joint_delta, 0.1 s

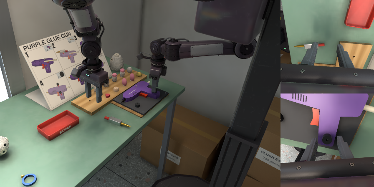R joints -12 2 -30 96 39 -83 152, 343 -89 65, 0 0 -100, 33 -94 0, 42. L joints 85 46 -124 98 -54 -8 50, 427 243 144, 0 0 -100, 100 0 0, 42. Torso joints 927. Base. Camera -154 832 705, 44 -71 -55, -82 -56 6

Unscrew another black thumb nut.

R508436521455666543492502 L500500500500500500500500 B500500500
